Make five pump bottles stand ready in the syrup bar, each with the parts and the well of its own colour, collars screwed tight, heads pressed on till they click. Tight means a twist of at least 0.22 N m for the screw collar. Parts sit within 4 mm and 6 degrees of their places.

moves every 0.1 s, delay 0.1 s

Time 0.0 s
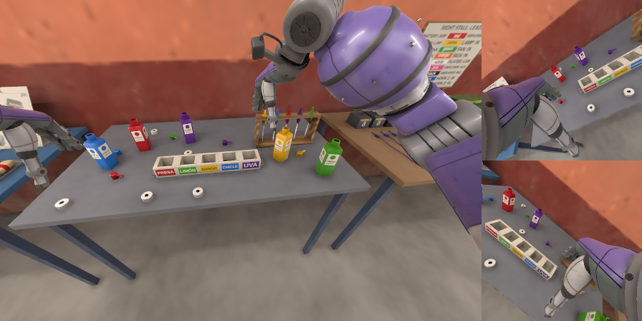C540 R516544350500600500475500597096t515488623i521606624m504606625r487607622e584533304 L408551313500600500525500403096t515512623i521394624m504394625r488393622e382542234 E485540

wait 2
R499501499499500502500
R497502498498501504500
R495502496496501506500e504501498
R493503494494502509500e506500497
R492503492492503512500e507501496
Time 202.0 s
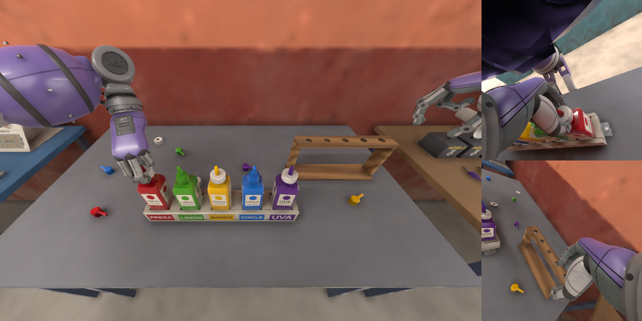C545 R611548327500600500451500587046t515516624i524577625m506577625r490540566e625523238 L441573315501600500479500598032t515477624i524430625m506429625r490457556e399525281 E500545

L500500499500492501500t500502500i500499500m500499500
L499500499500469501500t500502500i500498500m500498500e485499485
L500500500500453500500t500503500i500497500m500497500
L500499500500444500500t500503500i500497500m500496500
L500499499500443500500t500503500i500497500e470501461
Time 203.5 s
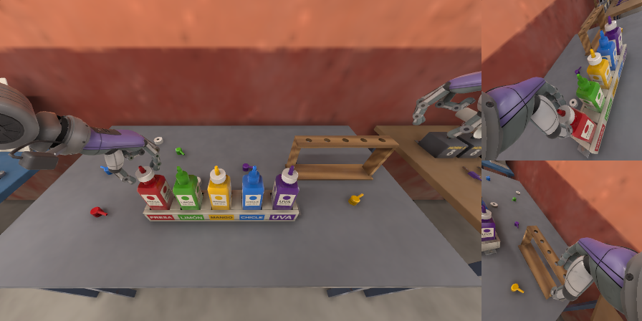C545 R611548327500600500451500587046t515516624i524577625m506577625r490540566e625523238 L441573315500600500448500415043t515482624i524424625m506424625r490459566e376527241 E500545

L501499501500449500500
L500500501500447500500e512492539
L500500500500445500500
L500500500500442501500e527484558
L501500500500443501500e534484558
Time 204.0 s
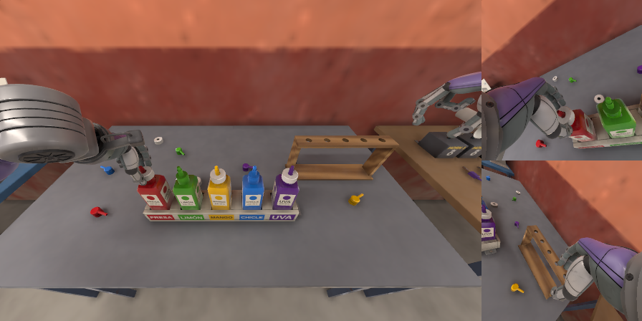C545 R611548327500600500451500587046t515516624i524577625m506577625r490540566e625523238 L441573315501600500548499412043t515482624i523424625m506424625r490459566e383522260 E500545

Re500500501 L501500501499442501500e539475552
L500501500499443501500t500499500e541465542
L499499499499449502500t500495500i500505500m500505500e538464531
L499499499499460502500e528472519
L500499500499481501500t500495500i500505500m500505500e517478508
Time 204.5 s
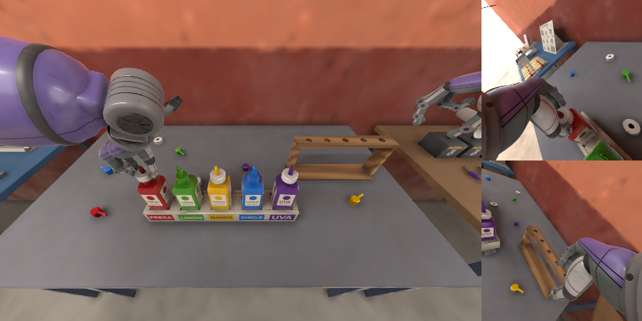C545 R611548327500600500451500587046t515516624i524577625m506577625r490540566e625524238 L441573315500600501599500485036t515479625i523428625m506427625r490459566e401508279 E500545

L500499500499507500500t500499500i501500500m501500500
L499500500499531500500t501492498i500502499m500502499r500500499e485495484
L499501499499547500500t502482495i499507498m500507497r500500497
L500500499500555500500t502473491i498512497m499512496
L500500499500558500500t501474491i499512497m500513495r500500497
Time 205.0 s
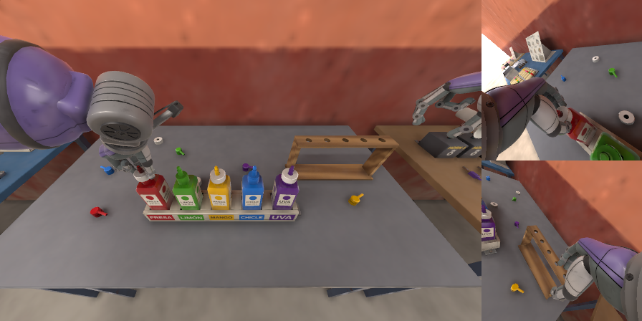C545 R611548327500600500451500587046t515516624i524577625m506577625r490540566e625524238 L441573315500600499583500444030t517475624i523430625m506429624r490459564e397505274 E500545

L499500500500557500500t501474492i499513497m500514496r500500497e458532448
L499500500500558500500
L499500500501555500500t500475492r500500497
L499500500501553499500t500477493i499510498m500511496
L499500500500551499500t499482495i499507498m500508497r500499497
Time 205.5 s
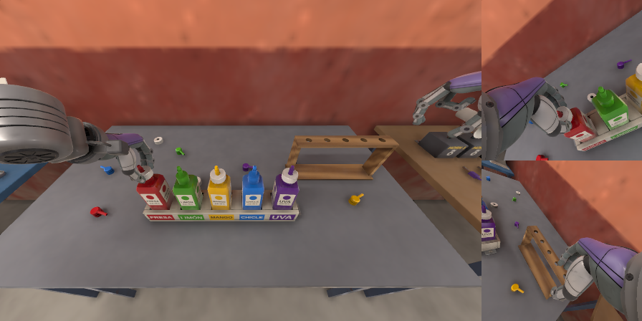C545 R611548327500600500451500587046t515516624i524577625m506577625r490540566e625524238 L441573314499600499487499401029t517475624i524431625m506430625r490459559e377521245 E500545

L499500500500548499500t498485496i499506499m500507498
L499500501500547499500t498486497i499505499r500499498
L499500501500546499500t498487497m500507498r500499498
L499500501500547499500
L499500501500549500500r500499499
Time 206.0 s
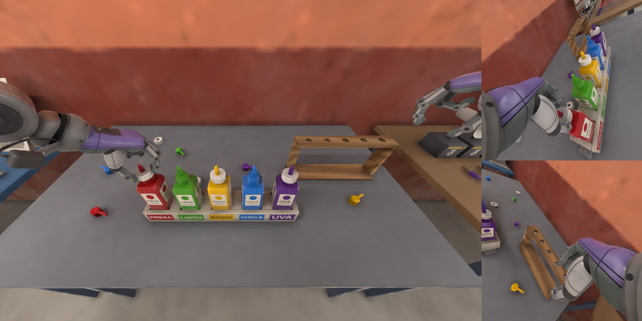C545 R611548327500600500451500587046t515516624i524577625m506577625r490540566e625524238 L441573314499600500418499443030t516475624i524431625m506430625r490458556e377523243 E500545

L499501501500552500500
L500501501500555499500
L500500501499558499500e521493546
L501500501499558500500
L501500501500558500500e528494546
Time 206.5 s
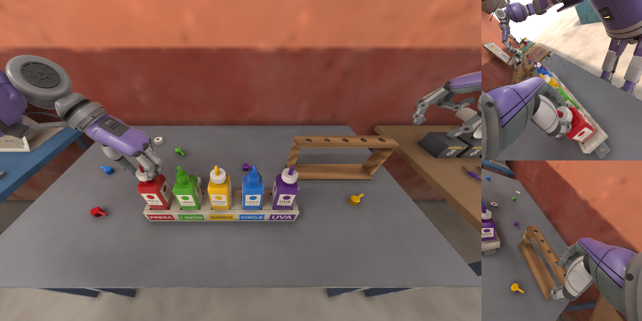C545 R611548327500600500451500587046t515516624i524577625m506577625r490540566e625524238 L441573315500600500407500537030t516475624i524431625m506429625r490457555e385520263 E500545

L501500501500558500500e531493543
L501500500500557501500e532491538
L501500500500553501500t499492498i500503499m500504499
L501500501499544501500t500499500i500501500m500501500
L501500501499530501500t500501500i500499500m500499500e515497514
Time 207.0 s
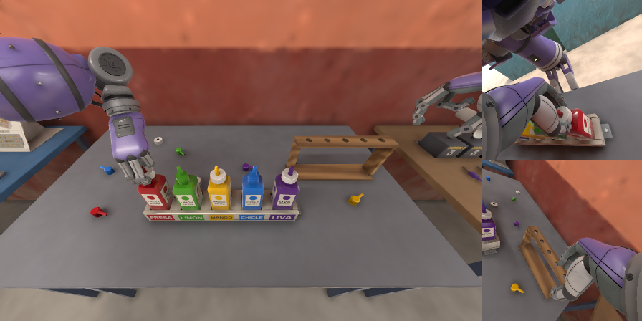C545 R611548327500600500451500587046t515516624i524577625m506577625r490540566e625524238 L441573315501600501470500595030t516475624i524431625m506429625r490457555e397518278 E500545

L500500500500515501500t500502500i500499500m500499500
L500500500t499502500i500498500m500498500
Lt499502500i500498500m500497500
Lt499503500i500496500m500496500
L500500500500498500500m500498500
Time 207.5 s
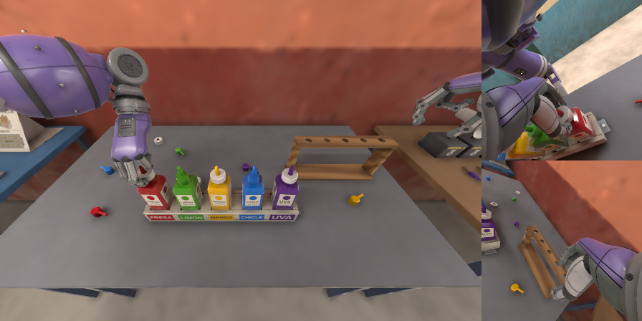C545 R611548327500600500451500587046t515516624i524577625m506577625r490540566e625524238 L441573315500600500488500599037t516479624i524428625m506426625r490457555e401517282 E500545

L500500500500489500500t500503500i500498500r500502504
L500500500500478499500t500502500r500501505
L500500500500463499500t499502500r500501506e482502483
L500500500500450500500r500501506
Re500500500 L499499500500443500500i500499500r500501505e470501465
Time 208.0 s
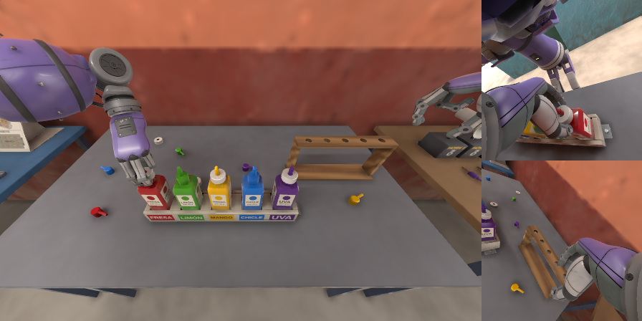C545 R611549327500600500451500587046t515516624i524577625m506577625r490540566e625524238 L441574315500600500451500587042t515482624i524425625m506424625r490459561e397519278 E500545

L499500499500443499500
L500499499500442499500r500500502
L500500499500442499500
Re500501500 L500500500501443500500e478505454
L500500500501443500500
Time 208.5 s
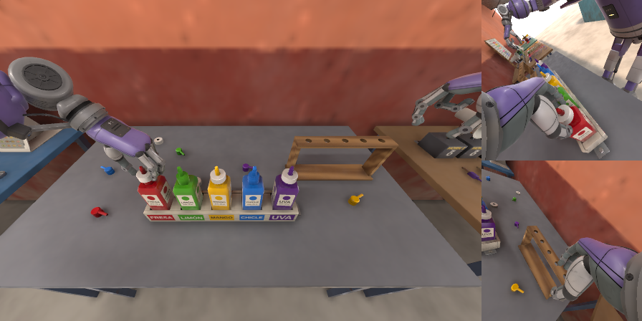C545 R611549327500600500451500587046t515516624i524577625m506577625r490540566e625524238 L441574315499600500400499502043t515482624i524424625m506424625r490459566e382521258 E500545

L501499499501448499500
L501499499501451499500
L501499500501453499500
L501500500500454499500
L501500500500455500500
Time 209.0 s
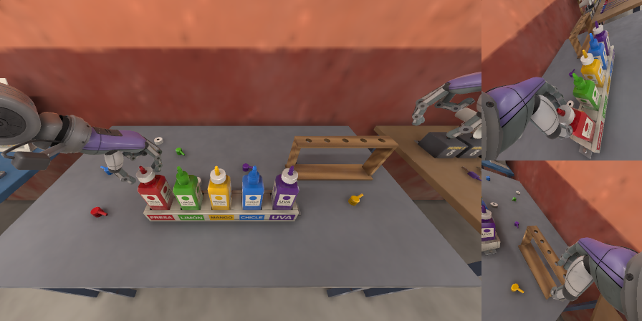C545 R611548327500600500451500587046t515516624i524577625m506577625r490540566e625524238 L441574315500600500437499423043t515482624i524424625m506424625r490459566e376524241 E500545

L500500500500451500500
L500499501501449500500
L500500501501446500500e515482539
Re499499500 L501500501500444500500
L500499501500443501500
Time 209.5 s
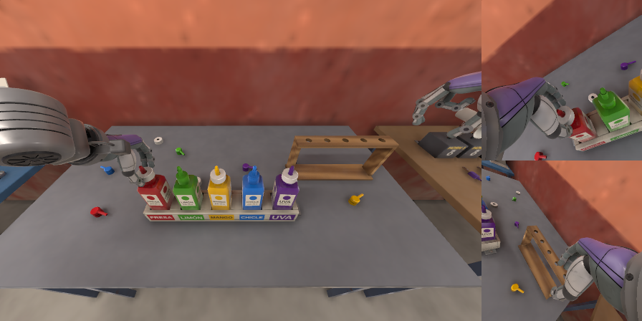C545 R611548327500600500451500587046t515516624i524577625m506577625r490540566e625524238 L441573315501600500531500405043t515482624i524424625m506424625r490459566e381517255 E500545

L500500500499442501500e538479557
L500501499499442501500e541482551
L500500500499443501500t500499500m500501500e540478541
L501499500499451502500t500495500i500504500m500505500e536476530
L500499499499463501500e527480518
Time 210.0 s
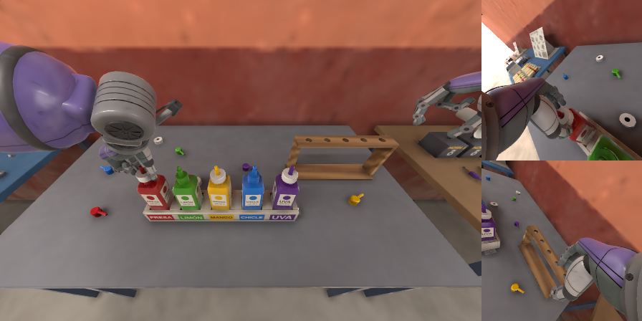C545 R611548327500600500451500587046t515516624i524577625m506577625r490540566e625523238 L441573315501600501597500474041t515481624i524425625m506426625r490459566e400507277 E500545

L500500499499485501500t500495500i500504500m500505500
L500500500499510500500t500501500i500504500m500503500
L499500500499533500500t501499500i500501500m500501500
L499500500500547500500t501487497i499504499m500505498r500500498
L500501499500555500500t502475493i499508498m499510496r500500497
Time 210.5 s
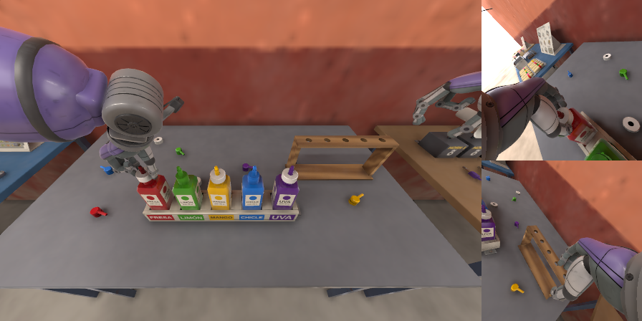C545 R611548327500600500451500587046t515516624i524577625m506577625r490540566e625523238 L441573315500600500587500451033t516478624i524430625m506430625r490459566e397505274 E500545

L500501499500558500500t501470490i498512497m499513495
L499500499500558500500t501473491r500500497
L499500499500558500500t500475492m500515495r500500497e464535444
L499500500501556500500t500476493m500514495
L499500500501552499500t499478494i499509498m500513496r500500497
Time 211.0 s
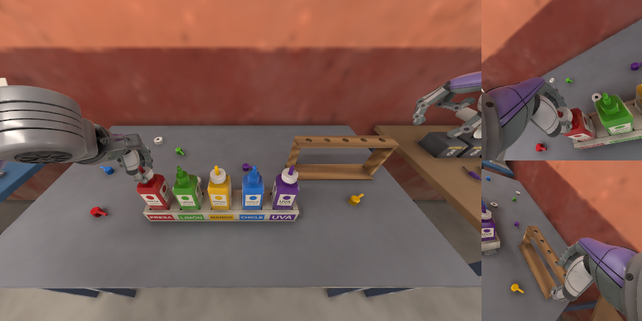C545 R611548327500600500451500587046t515516624i524577625m506577625r490540566e625523238 L441573314499600499514499401029t517475624i523432624m505431625r490459561e381516254 E500545

R500500500 L499500500500551499500t499480495i499507499m501510497
L499501501500548499500t498483496i500506499m501509498r500499497
L499501501500546499500t498485496i500505499m501508498
L499500501500546499500t497487497i500504499m500507498r500499498
L499501501500546499500t497488497i499503499m500506498r500499498
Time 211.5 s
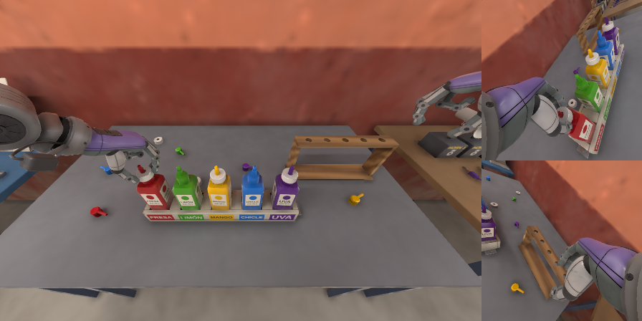C545 R611548327500600500451500587046t515516624i524577625m506577625r490540566e625523238 L441573314499600500427499432030t517476624i524432625m506430625r490458557e376523242 E500545

L499501502500547499500t497489498m500507498
L499501501500553500500r500499499
L500501501500556500500t498487497i499505499m500508497
L500501501499558500500t498486496m500509497e522493547
L500501501499559500500
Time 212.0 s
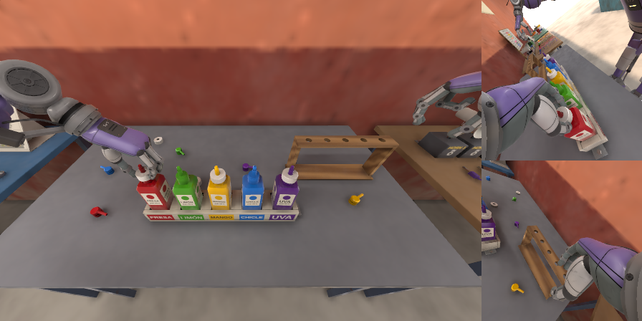C545 R611548327500600500451500587046t515516624i524577625m506577625r490540566e625524238 L441573314500600501400500509030t516476624i524431625m506430625r490457555e380522254 E500545

L501501501499558500500e529493546
L501501501499557500500t498484496i499506499m500510497e532493544
L500500501500558501500t499483496i499507499e533490538
L501500501500553501500t499490498i500503499m500506498
L501500501500542501500t500499500i500500499m500501500
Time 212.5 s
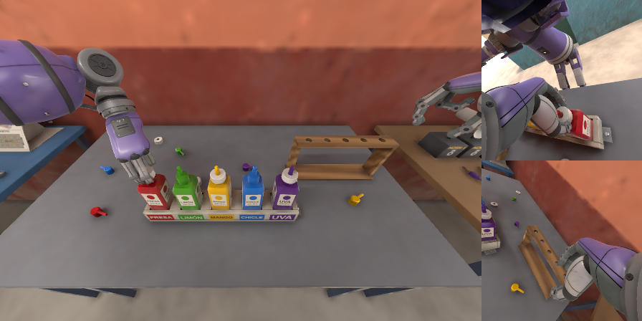C545 R611548327500600500451500587046t515516624i524577625m506577625r490540566e625524238 L441574315500600501464500593030t516476624i524432625m506430625r490457555e397518278 E500545

L501500500499522500500t500501500i500499500m500499500
L500500500499497500500t500501500i500498500m500498500e500499501
L500500500500475500500t499502500i500498501m500498500e489499490
L500500500501456500500t499503500i500497500m500498500
L500500500500447500500i499497500m500497500e472503470
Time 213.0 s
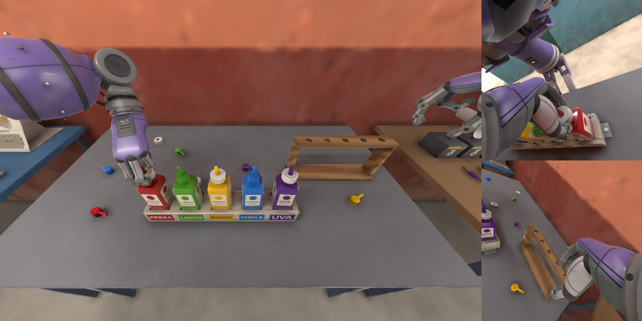C545 R611548327500600500451500587046t515516624i524577625m506577625r490540566e625524238 L441574315500600501450499587037t516479624i524428625m506427625r490457555e395518276 E500545

L500500500500444500500t500502500
L500500500500442500500
Re500501500 L500500499500441499500e471505454
L499499500500442499500
L500499500501443499500t500501500r500502504
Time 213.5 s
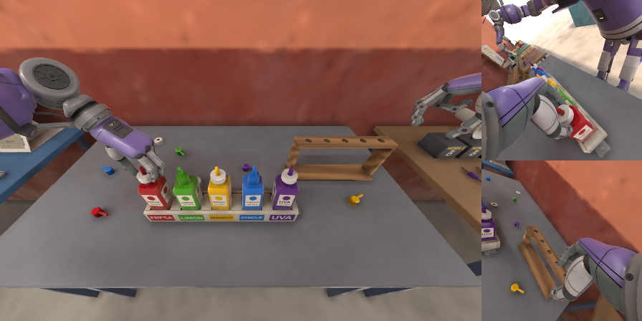C545 R611549327500600500451500587046t515516624i524577625m506577625r490540566e625524238 L441574315499600500400499502041t516481624i523426625m506425625r490457555e381521256 E500545

L500500500501445499500i501500500r500501505
L501500500501449499500t499501500r500501505
L501500499501452499500i500499500r500501505
L500499499501455500500r500501505
L500500500500454500500r500501504
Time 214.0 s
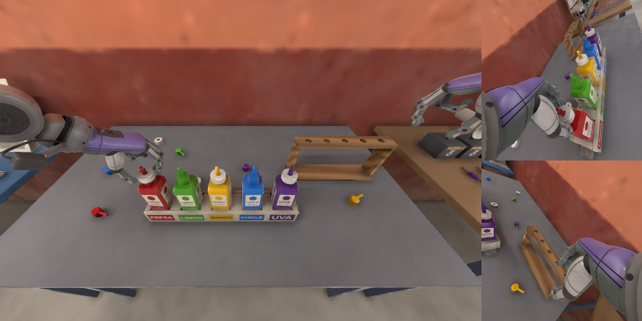C545 R611549327500600500451500587046t515516624i524577625m506577625r490540566e625524238 L441575315500600500431500428042t515482624i524425625m506424625r490459563e376524242 E500545

L501500500500453500500
L501500500501451500500r500500501
L500499501501447500500e511487532
L500499501500444500500
L500500501500442500500e529475556
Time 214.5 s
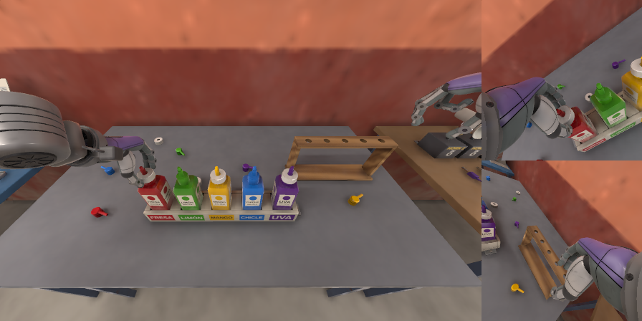C545 R611549327500600500451500587046t515516624i524577625m506577625r490540566e625524238 L441574315500600500511500401042t515482624i523425625m506424625r490460566e378522248 E500545

L501500501500442501500
L500499501500443501500e539479553
L501500500499443501500e541476546
L500501499498446501500i500503500m500504500e538475535
L500500499499456501500i500504501m500505500e533478524
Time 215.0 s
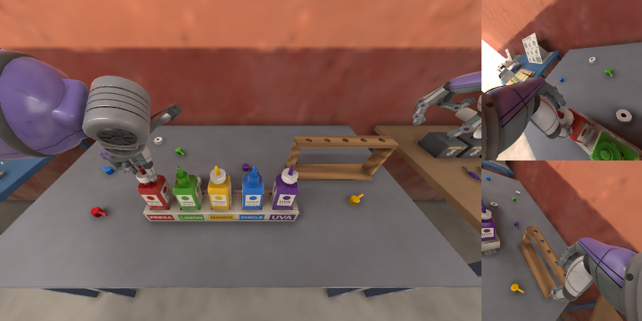C545 R611548327500600500451500587046t515516624i524577625m506577625r490540566e625524238 L441574315501600501591499458042t515482624i523425625m506425625r490460566e395510273 E500545

L500499499499469501500m500505500
L500499499499485501500i500504500m500504500
Lt500494499i500502499m500502499
L500500500t501484497i500506498m500506498r500500498
Lt502475493i499510497m499510496r500500497
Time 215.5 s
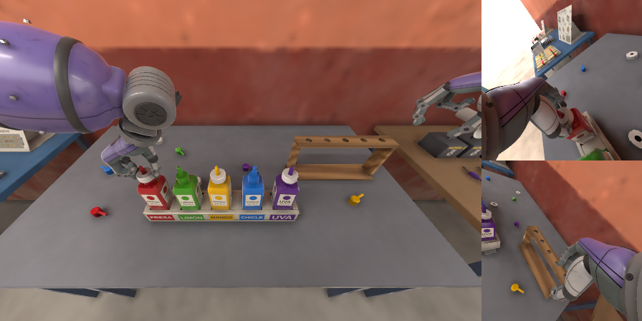C545 R611548327500600500451500587046t515516624i524577625m506577625r490540566e625524238 L441574315500600500600500494032t515478624i523431625m507430625r490460565e404505280 E500545

L500500500500503500500t503472492i499512497m499513495
L500500500500513500500t502474492m499514495r500500497
L499500500500527500500t502474492i499513497m500515495r500500497e489497488
L499500500500542500500t501475492i499512497m500514495
L499500500500552500500t500477494i499510498m500512496r500500497
